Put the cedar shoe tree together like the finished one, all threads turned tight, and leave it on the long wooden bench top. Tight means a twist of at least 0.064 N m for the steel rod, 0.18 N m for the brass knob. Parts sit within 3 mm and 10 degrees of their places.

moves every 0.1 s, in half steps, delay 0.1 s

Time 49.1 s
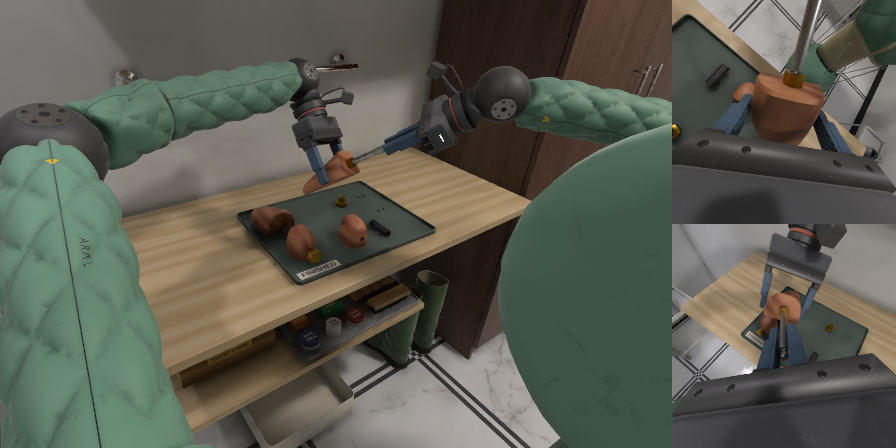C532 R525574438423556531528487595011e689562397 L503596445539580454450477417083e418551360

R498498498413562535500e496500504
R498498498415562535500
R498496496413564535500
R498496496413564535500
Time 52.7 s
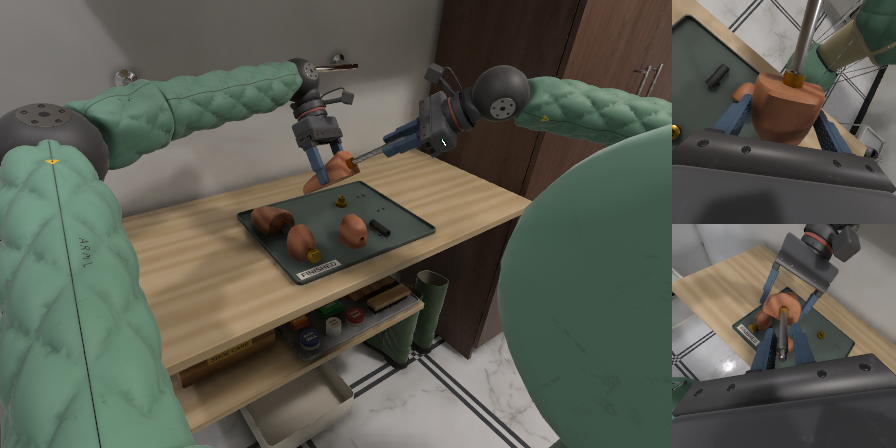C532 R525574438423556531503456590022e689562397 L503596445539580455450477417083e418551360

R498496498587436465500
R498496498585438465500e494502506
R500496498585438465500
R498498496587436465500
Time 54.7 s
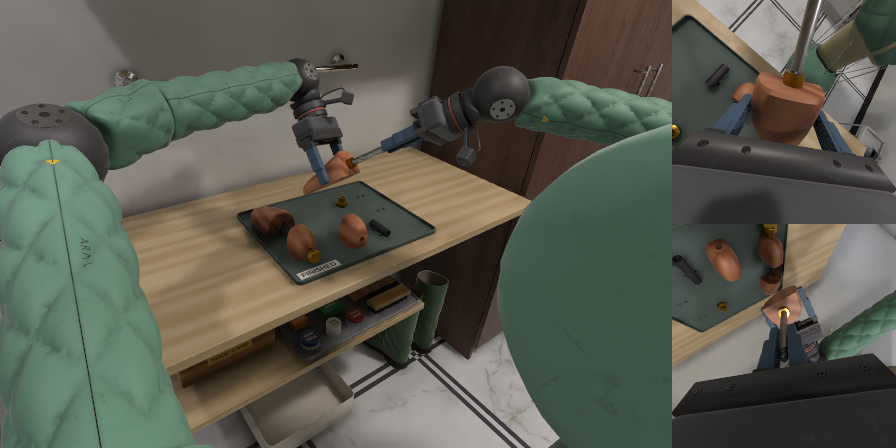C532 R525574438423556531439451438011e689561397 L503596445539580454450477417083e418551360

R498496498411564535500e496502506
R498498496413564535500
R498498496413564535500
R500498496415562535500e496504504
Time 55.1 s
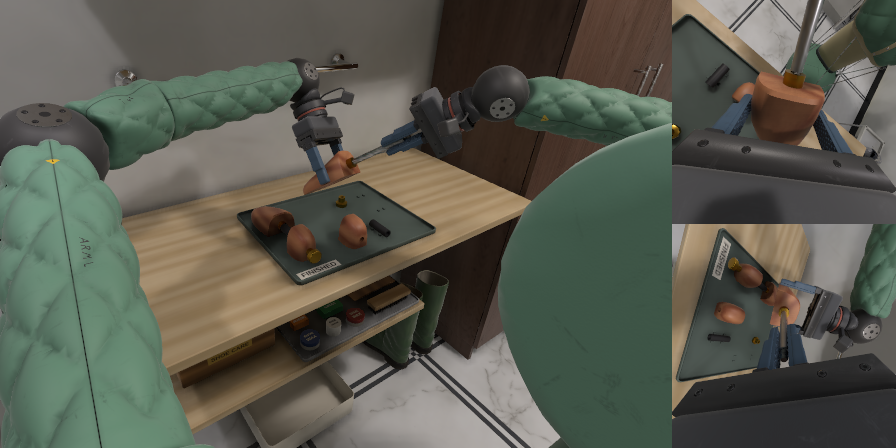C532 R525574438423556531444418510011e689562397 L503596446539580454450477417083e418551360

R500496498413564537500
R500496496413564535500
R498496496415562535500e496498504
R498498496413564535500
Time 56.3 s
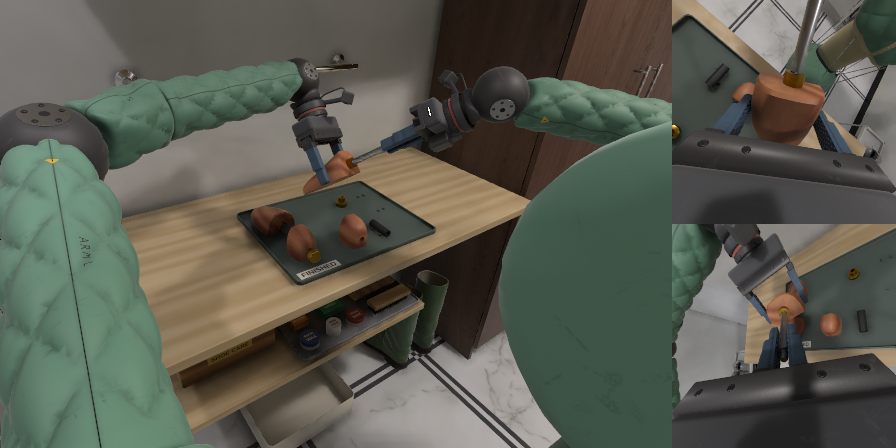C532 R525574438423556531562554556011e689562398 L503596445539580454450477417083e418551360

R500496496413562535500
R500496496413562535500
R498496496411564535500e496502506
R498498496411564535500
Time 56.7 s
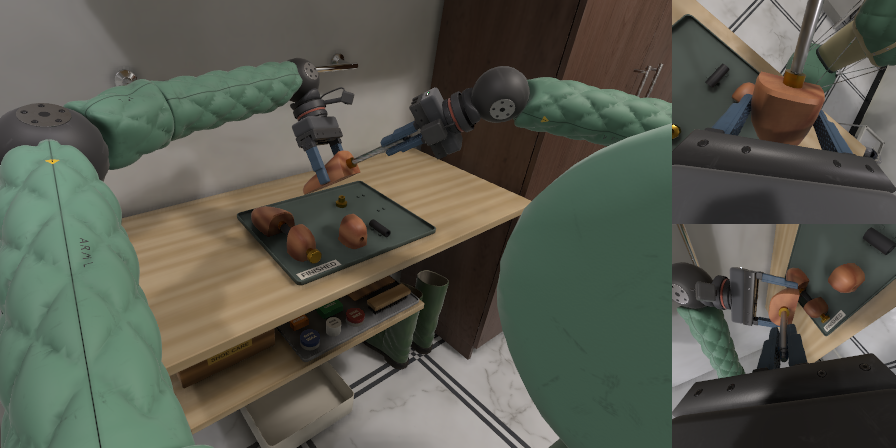C532 R525574438423556531554583484011e689562397 L503596445539580454450477416083e418551360

R498498496413562535500
R498498496430552529500e498502504
R500496496462528515500
hold
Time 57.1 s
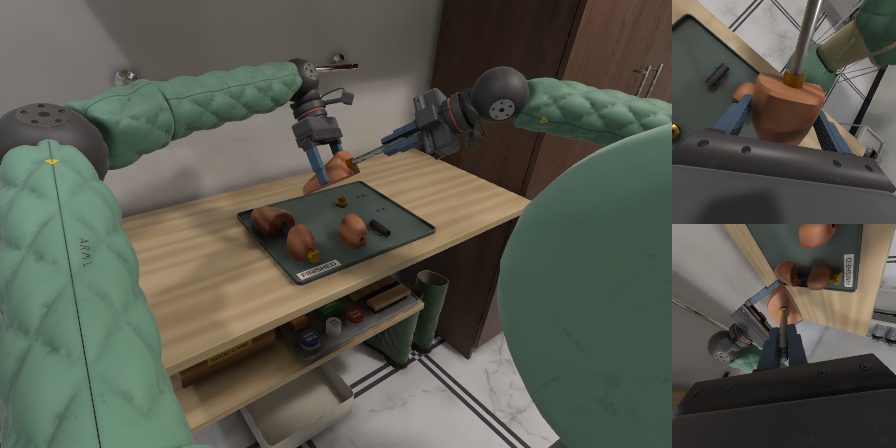C532 R525574438423556531515562423011e689562398 L503596446539580454450477417083e418551360

hold
hold
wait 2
R500496498
hold
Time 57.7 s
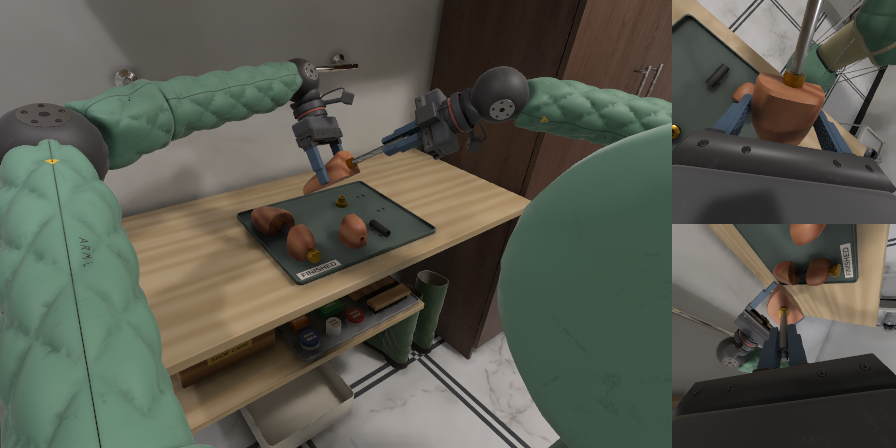C532 R525574438423556531511558420011e689562397 L503596445539580455450477417083e418551360

hold
hold
R500496496500500500511
hold
hold
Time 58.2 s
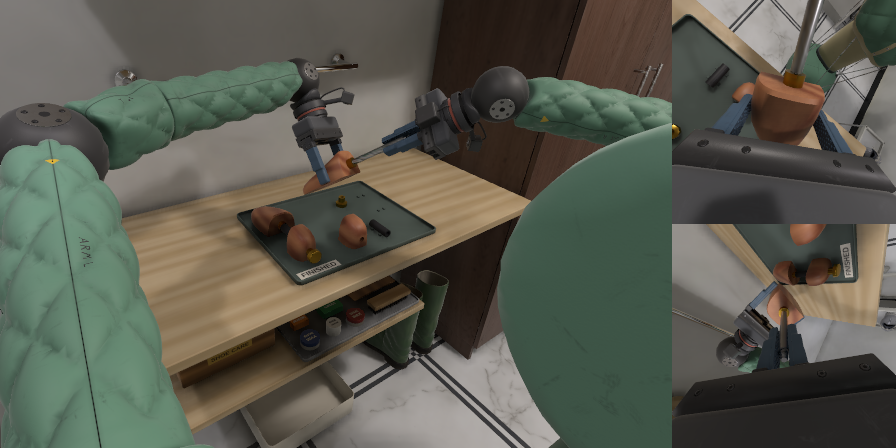C532 R525574438423556531511558419022e689562397 L503596446539580454450477417083e418551360

hold
R498498498516488494500
R498498498548464481500
R500496496574446469500
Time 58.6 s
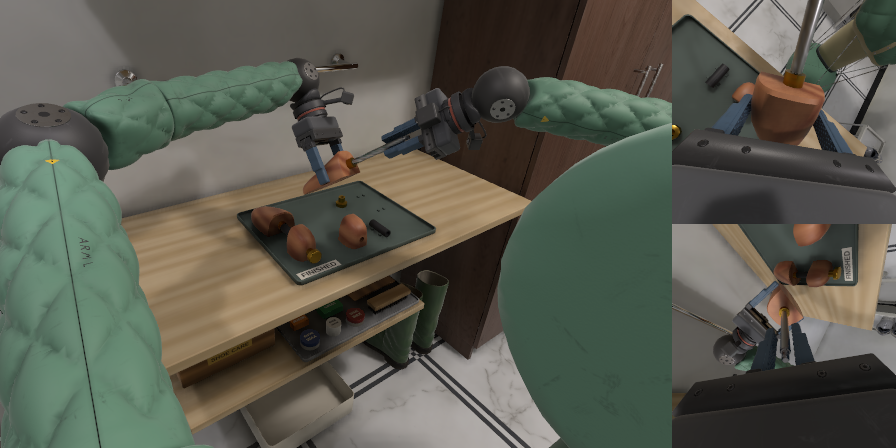C532 R525574438423556530517564425022e689562397 L503596445539580455450477417083e418551360

R500496496585440465500e496500504
R498498496585438465500
R498498496585436465500
R498496498587436463500
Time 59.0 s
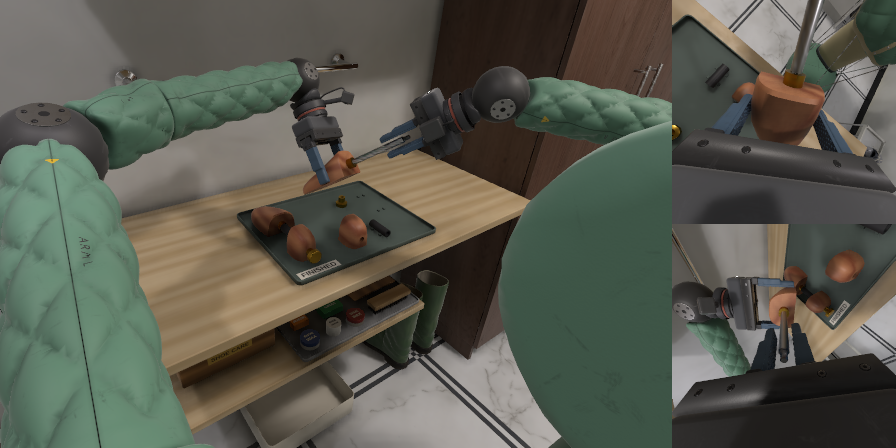C532 R525574438423556531555582487022e689562397 L503596445539580455450477417083e418551360

R498496498589436465500e496502504
R498496496589436465500
R500496496587436465500
R500496496585438465500e496500504
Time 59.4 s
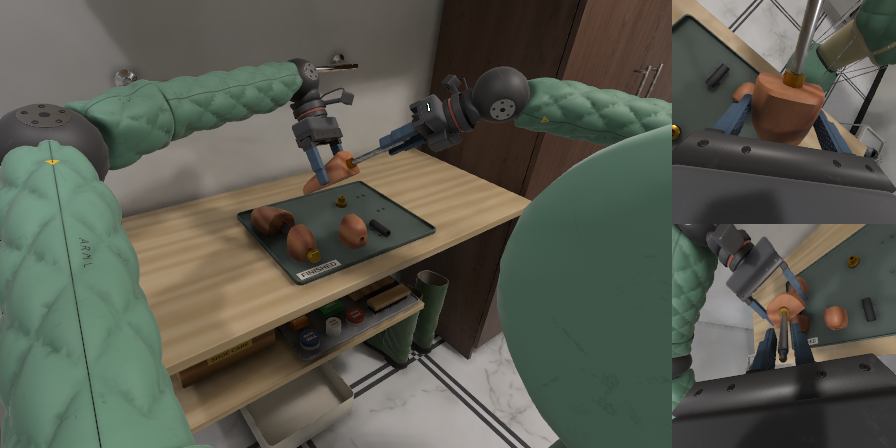C532 R525574438423556531561551560022e689562397 L503596445539580454450477417083e418551360

R498498498585438465500
R498498498587438465500
R498496496587436465500
R500496496587436465500e498500502
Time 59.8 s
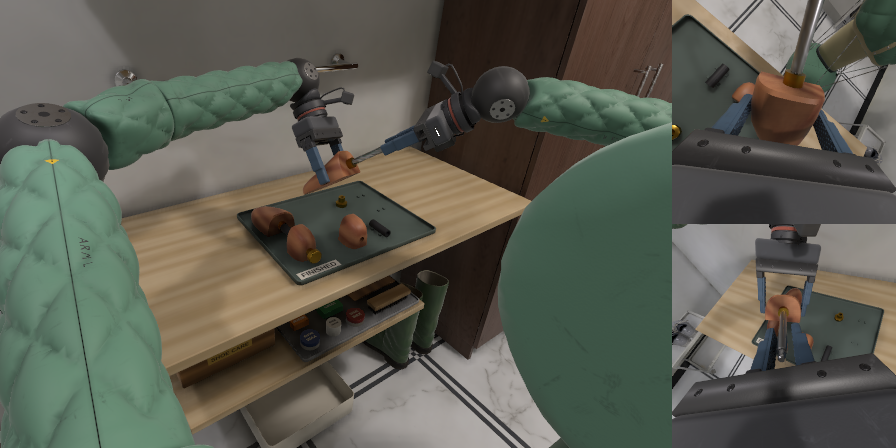C532 R525574438423556531530489595022e689562397 L503596445539580454450477417083e418551360

R500496496587436463500
R498496496587436463500
R498496496587436465500
R498498498587436465500e498502504
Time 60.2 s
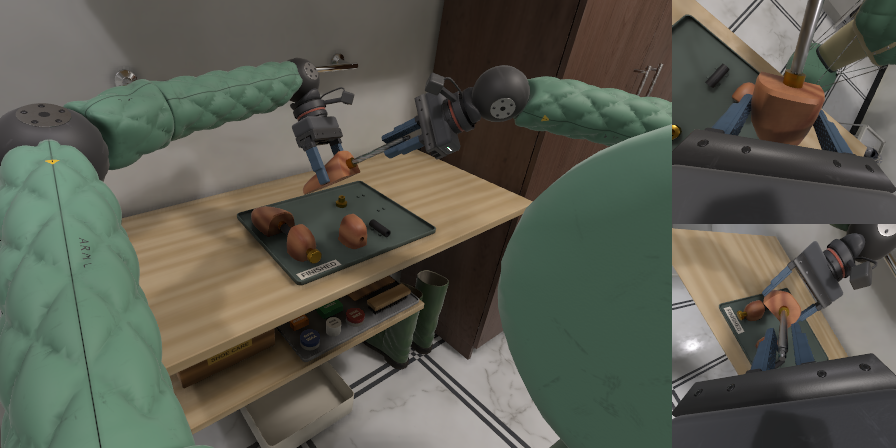C532 R525574438423557530479433572022e689562397 L503596445539580455450477417083e418551360

R500498498585438465500
R498496498587436465500
R498496496587436465500
R498496496587438465500e496498504
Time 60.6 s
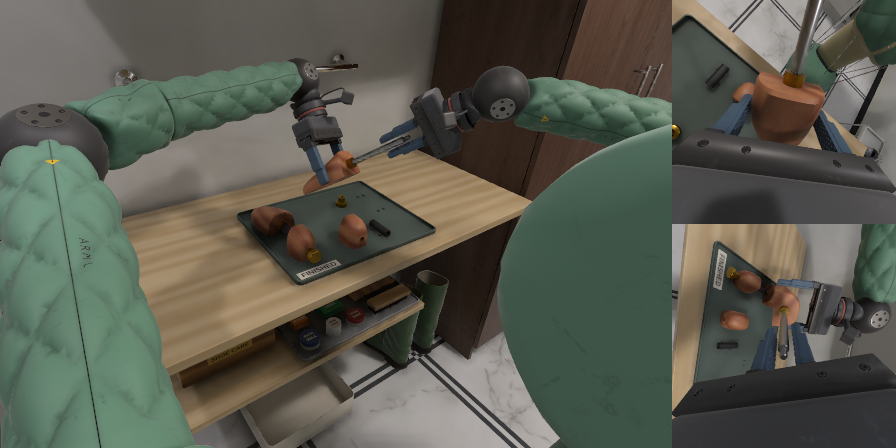C532 R525574438423556530443418506022e689562397 L503596445539580455450477417083e418551360

R498498496589436463500
R498496496587436465500
R500498498576444469478
R500496498546466481500
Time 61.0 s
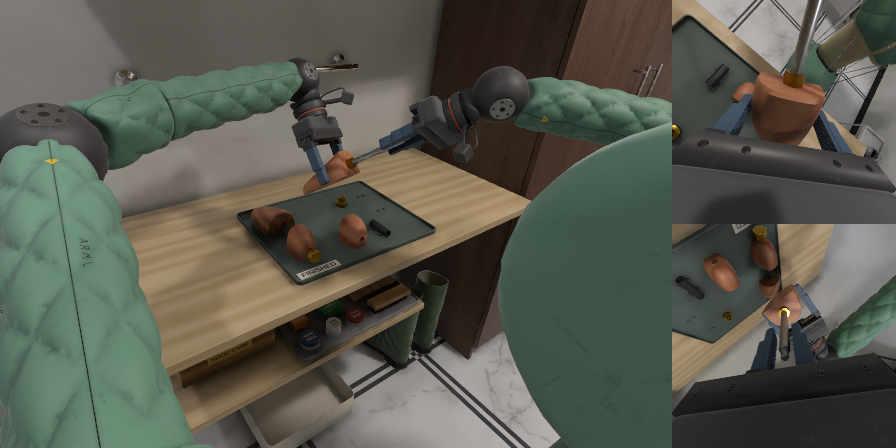C532 R525574438423556530440452436022e689562397 L503596445539580455450477417083e418551360

hold
hold
R498498496490508504500
R498498498458532517500
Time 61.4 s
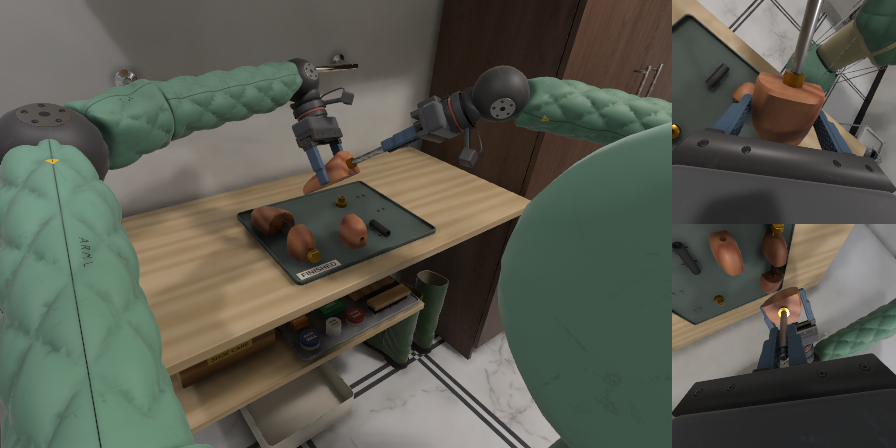C532 R525574438423556530444465425011e689562397 L503596446539580454450477416083e418551360

R500498498430552529500e494500504
R500498498415562535500
R500496496411566535500
R498496496411566535500e494500506
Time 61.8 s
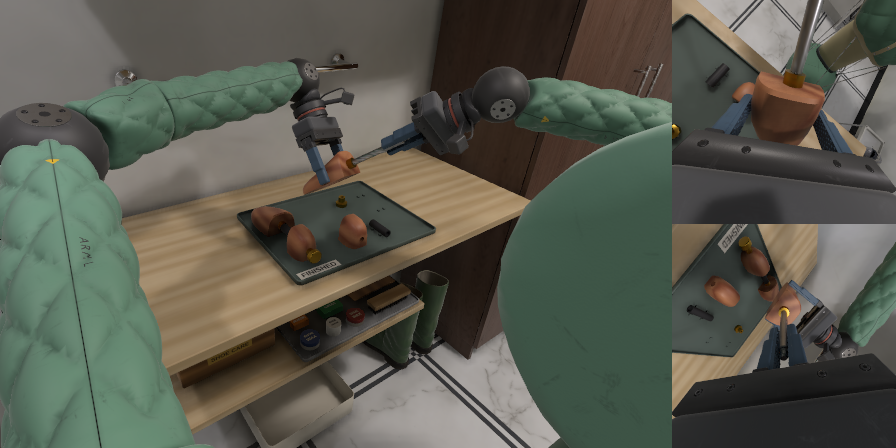C532 R525574438423556530437427475011e689562397 L503596446539580454450477416083e418551360

R498498498411566537500
R498498498411566537500
R500496498411566535500e494502506
R498496498413564535500
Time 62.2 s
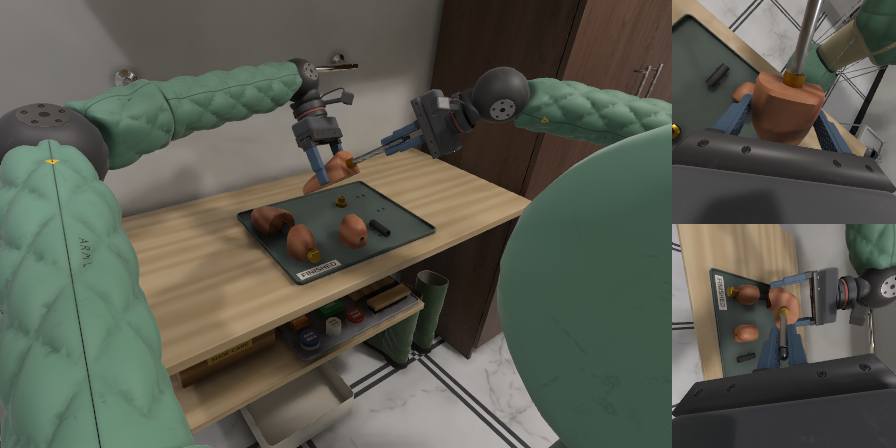C532 R525574438423556530463422551011e689562397 L503596446539580454450477417083e418551360

R498498498413564535500
R498498496411566537500e496500504
R498498496411566535500
R500496496411564535500
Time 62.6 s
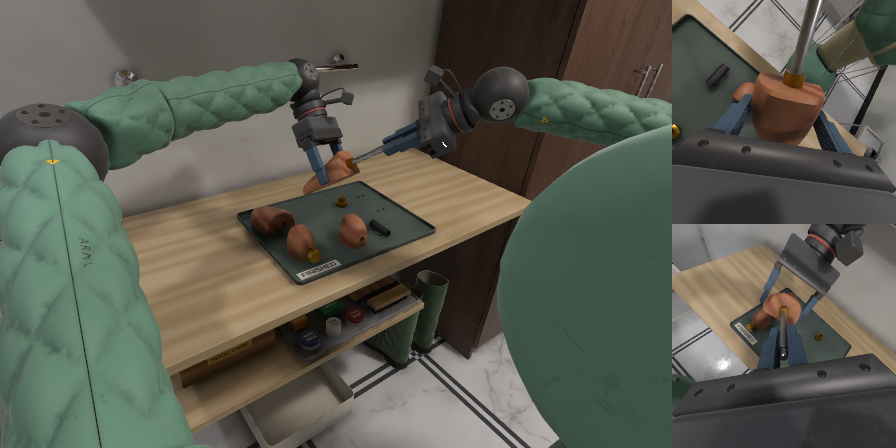C532 R525574438423556531513466593011e689562397 L503596446539580454450477417083e418551360

R498496498411564537500
R498498498413564535500e496502506
R498498498413564535500
R498498496411566537500
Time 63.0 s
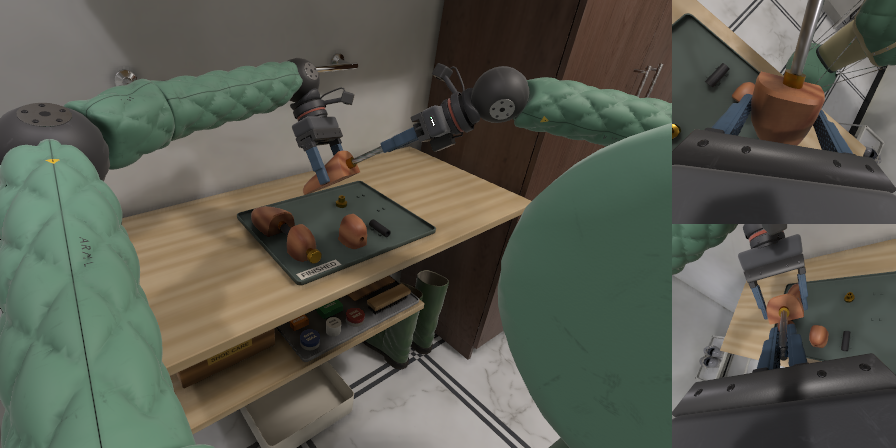C532 R525574438423556531554532578011e689562397 L503596446539580454450477417083e418551360

R500498496409566537500e496504504
R500496498409566537500
R498496498411564537500
R498496498411564535500e494500506
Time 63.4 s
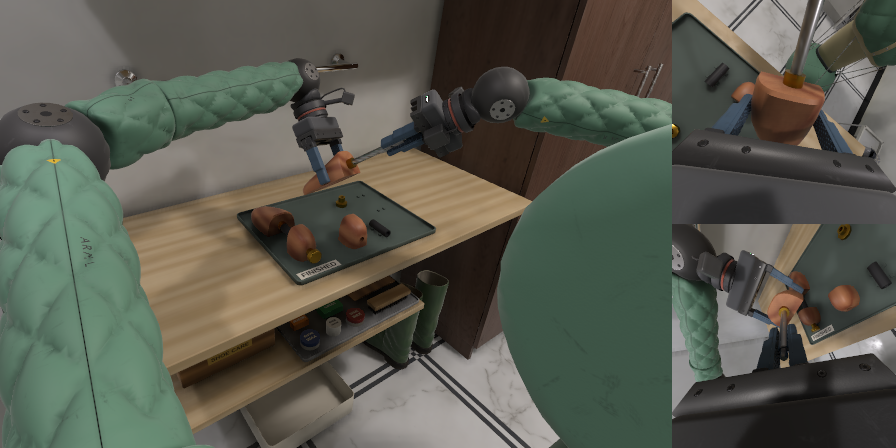C532 R525574438423556531562578511012e689562397 L503596446539580454450476417083e418551360

R498498496413564535500
R498498496422558533500
R498498496448538521500
hold
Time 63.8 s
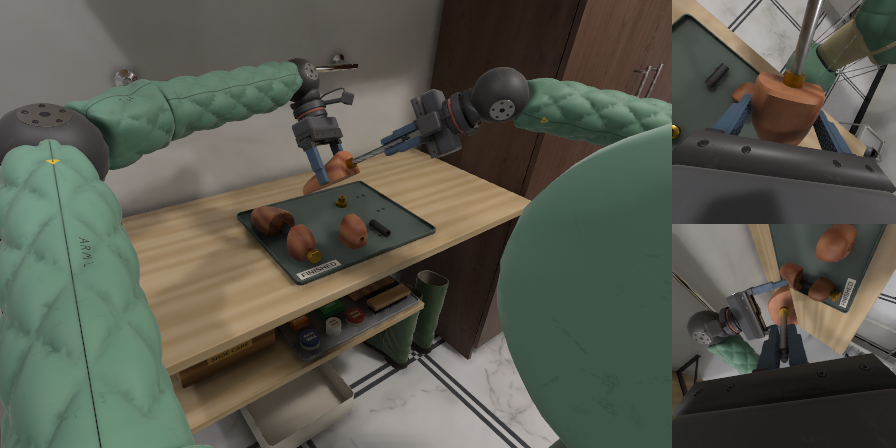C532 R525574438423556531533576444012e689562397 L503596445539580454449477417083e418551360

hold
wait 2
R498496498500502500515
hold
hold
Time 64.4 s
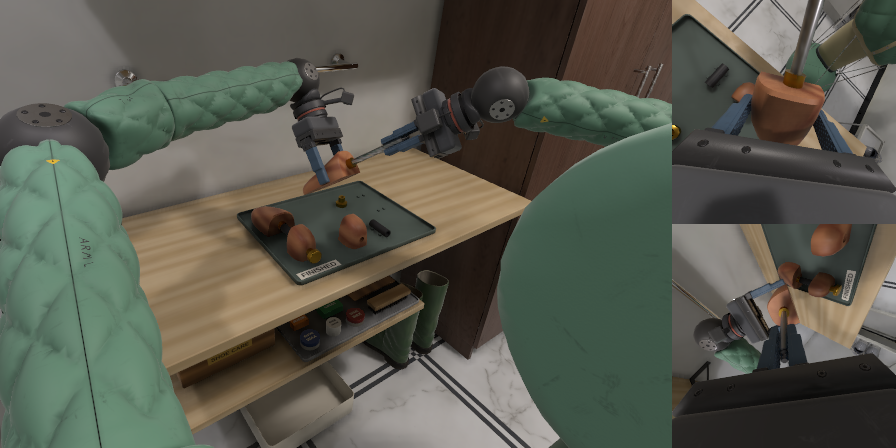C532 R525574438423556531531574441011e689562398 L503596445539580454449477417083e418551360

hold
R502496496
R510490492
R522480486
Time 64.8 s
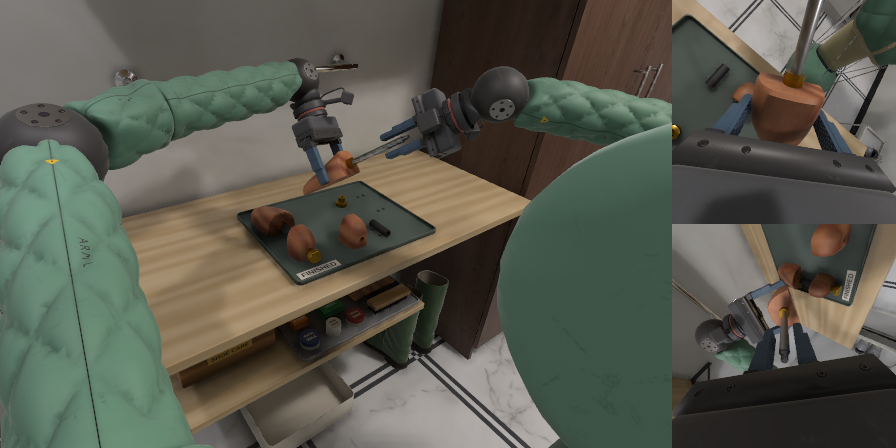C532 R525574438423556531530574440026e689562398 L503596446539580455450477417083e418551360

R540466479 L498496496
R556460477504496496514 L494498496
R560470483516492488500e533508466 L480504492504500502500
R546498497528486478500e522506478 L460510485508502502500
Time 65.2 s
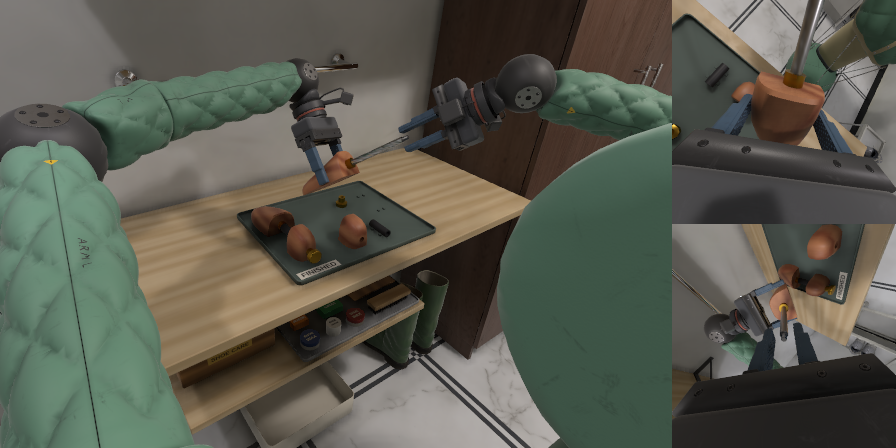C532 R535568435424557531533575443038e695564392 L502596445539580455450477417083e418551360

R522540518545476465500e500504502 L430520479512504504500
R501574536557466453500e482504522 L406530475516506506500
R489596550563460443500e465500537 L390536470520506508500
R487602552561458441500e459498541 L388538466520506508500
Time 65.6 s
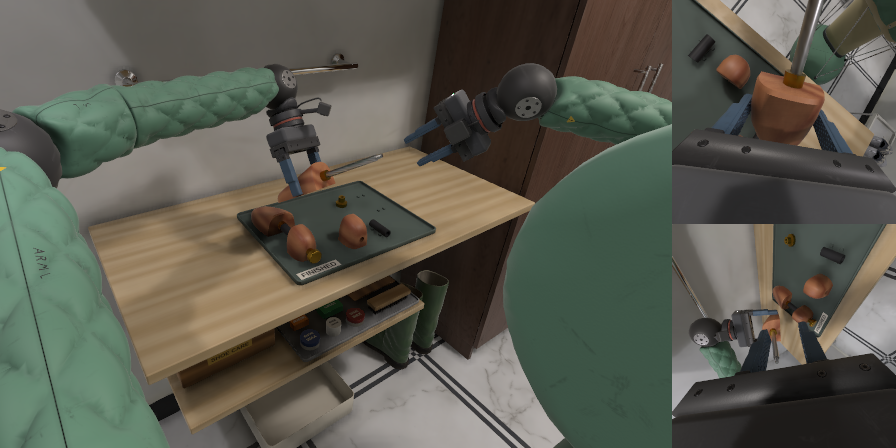C532 R538579440433564538561576478040e696564391 L487602441534586462448484416083e407551352

R487604552559454437500e451498547 L387536464520506510500
R489604552557452435500e445496549 L385538464522508510500
R489602550551452435500e443492549 L385536464520508510500
R489600546543454437500e439490549 L385538464520508512500
